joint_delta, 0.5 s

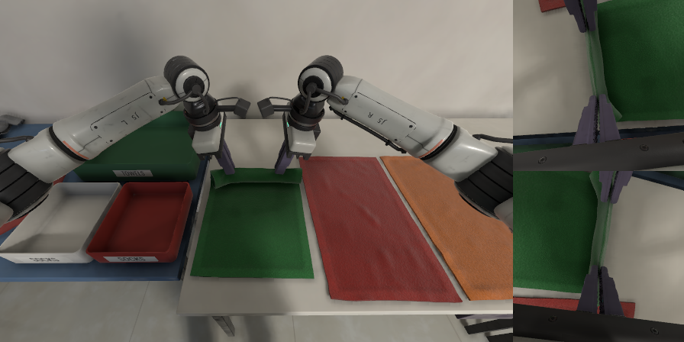R joints 75 23 -67 85 -107 92 146, 546 -63 891, 15 18 -97, 99 0 15, 4. L joints 75 24 -67 86 -107 92 146, 545 74 891, 15 -18 -97, -99 0 -15, 5. Torso joints 314. Base. Head 0 46. Camera 151 0 1285, 70 0 -72, 0 -100 0

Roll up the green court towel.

R480544490626443476563501 L481543491625443477567501 E500500
